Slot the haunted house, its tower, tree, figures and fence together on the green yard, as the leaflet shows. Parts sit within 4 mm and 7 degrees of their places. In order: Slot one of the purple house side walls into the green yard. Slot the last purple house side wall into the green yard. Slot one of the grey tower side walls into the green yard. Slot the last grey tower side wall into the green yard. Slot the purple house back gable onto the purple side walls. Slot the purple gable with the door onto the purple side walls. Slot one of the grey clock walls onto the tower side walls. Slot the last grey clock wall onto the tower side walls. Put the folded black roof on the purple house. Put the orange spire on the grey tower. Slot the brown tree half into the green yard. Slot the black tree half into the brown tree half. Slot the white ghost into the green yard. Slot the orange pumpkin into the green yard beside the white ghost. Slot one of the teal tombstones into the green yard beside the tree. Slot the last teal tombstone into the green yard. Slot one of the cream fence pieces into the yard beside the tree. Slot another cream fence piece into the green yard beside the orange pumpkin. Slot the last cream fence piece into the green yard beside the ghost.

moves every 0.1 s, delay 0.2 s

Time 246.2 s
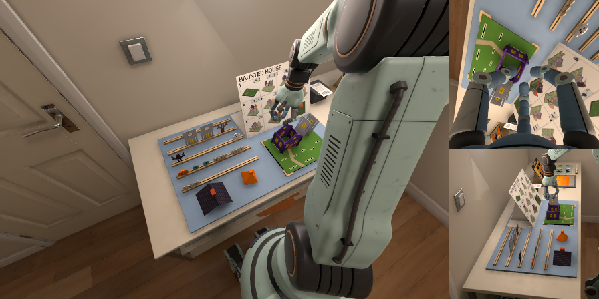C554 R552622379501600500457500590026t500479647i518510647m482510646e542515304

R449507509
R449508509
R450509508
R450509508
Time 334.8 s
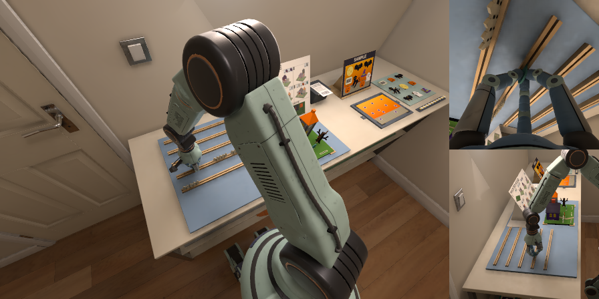C554 R467663347505600504457499590003t500489647i508505646m493505647e501531308

R507470500t500510495i492494495
R515461500i491494495m509493494
R529462499501500500500
R542469499
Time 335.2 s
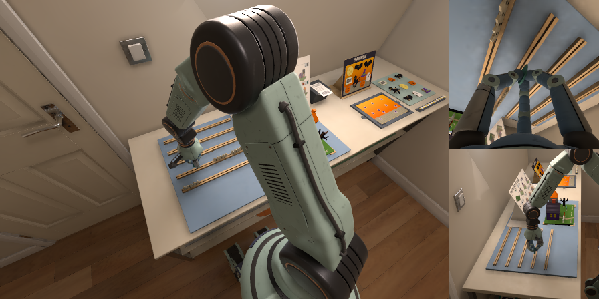C554 R470652347505600504456499590001t500490646i507505645m494505646e507524303

R550478499501500501500
R553485499502501501500
R555490499
R555494498502500500500
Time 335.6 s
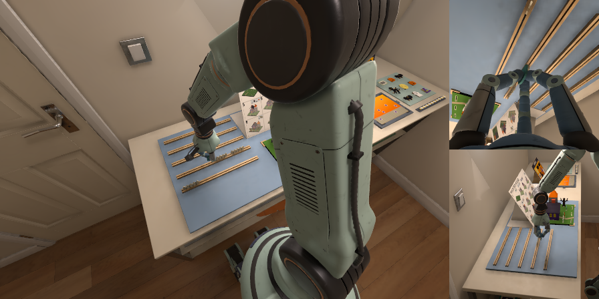C554 R490641347503600506457496590001t500490646i506505645m494504646e522514295

R555496499
R554497501502500500500
R555497503502500500500
R555496504502500500500
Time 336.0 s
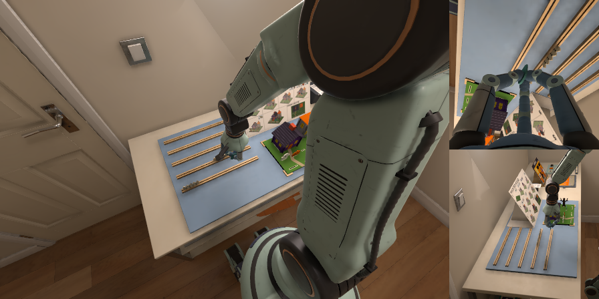C554 R514639346502600509457493590001t500490646i506505645m494504646e532509288

R554496505
R554496507502500500500
R554497509502500500500
R554497511502500500500
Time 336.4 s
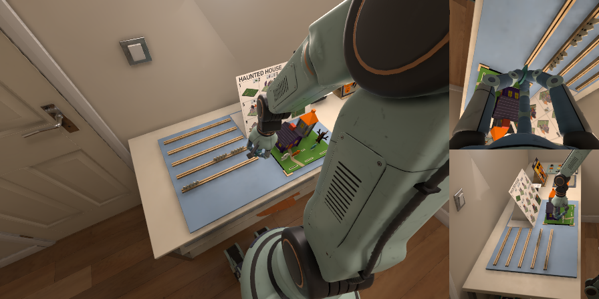C554 R538637348501599512457490590001t500490646i506505645m494504646e538507285

R555497513502500500500
R554497514502500500500
R553498516502500500500
R553500517502500500500
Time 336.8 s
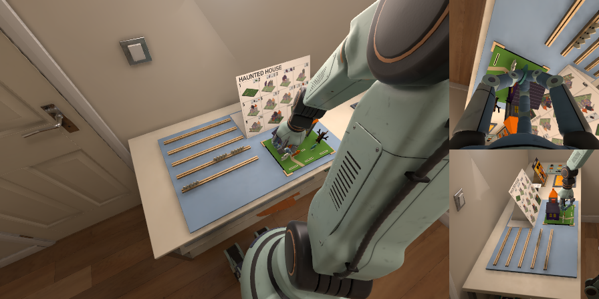C554 R562635353500599515457487589001t500490646i506505645m494504646e544508288

R552505518502500500500
R550512519502500500500
R544523520502500500500
R535533520
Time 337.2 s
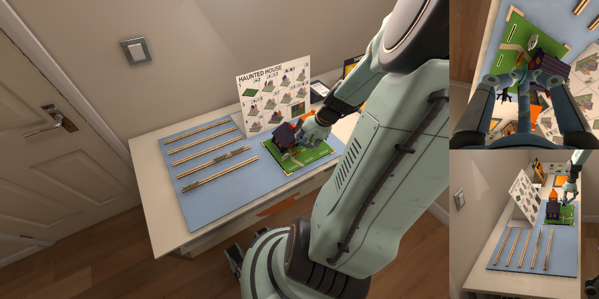C554 R585637360499598517457484589001t500490646i506505645m494504646e554512298

R521538517501501500500
R509537513
R502528508
R499517504
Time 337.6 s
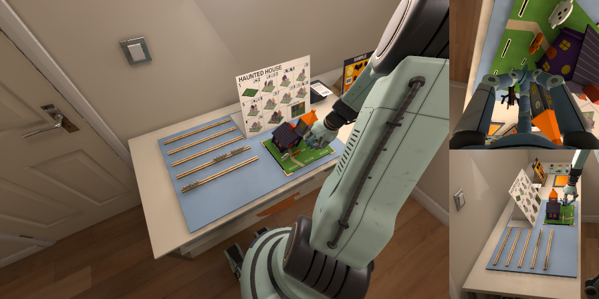C554 R596652366498598518458483589001t500490646i506505645m494504646e564522311

R498508502
hold
hold
hold
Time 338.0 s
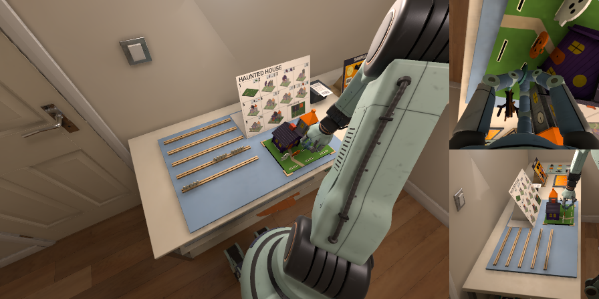C554 R595657368499598519458483589001t500490646i506505645m494504646e566525315

R502506503502499500500
R504512505503499501500
R503511504
R501506502
R500504500
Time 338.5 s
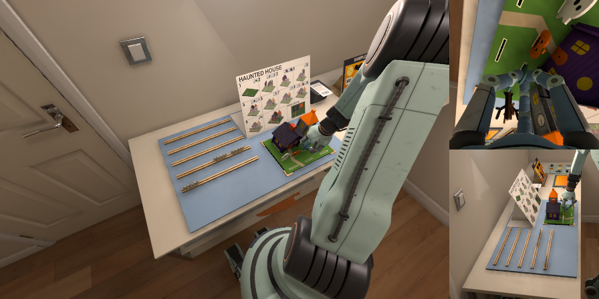C554 R597660369498598521457480588001t500490646i506505645m494504646e568527317

R500504500
R499504502503500501500
R498502503505500502500
R498502503505500503500
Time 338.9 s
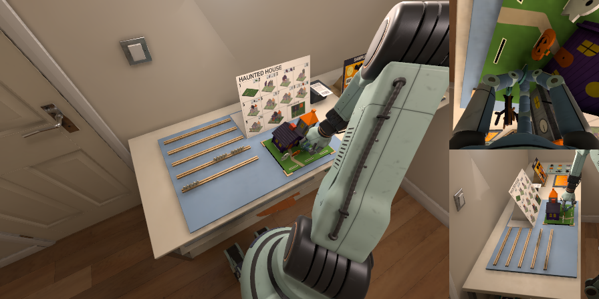C554 R597662369498598522457479588001t500490646i506505645m494504646e568528318

R499502503505500503500
R500502502504500502500
hold
hold
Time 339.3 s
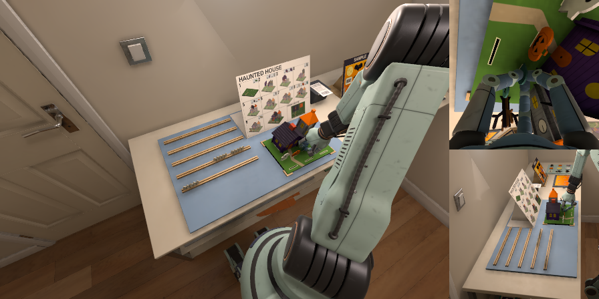C554 R596663371494596529458472586001t500490646i506505646m494505646e570529318

hold
R500500501t500507496i493495495m508494495
R500499501t500501498i499498498m501498498
Rt500494500i507503500m493502500
